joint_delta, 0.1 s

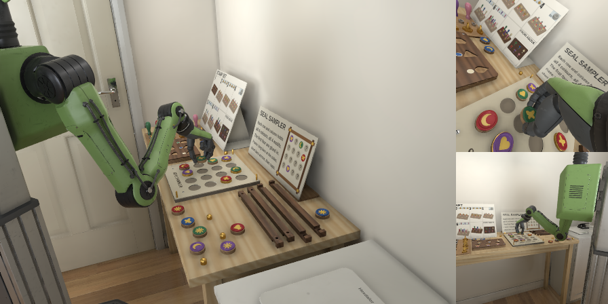R joints 7 15 123 -95 25, 478 -252 67, 0 0 -100, 92 -38 0, 33, tips 15 21 124, 24 69 125, 6 69 125, -10 42 56. Torso joints 688. Base. Camera -464 -911 561, 80 46 -39, 48 -88 -7

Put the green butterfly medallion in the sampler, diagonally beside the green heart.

R483503497519508485t501516497i499493499m500493498r500500501 B500500500
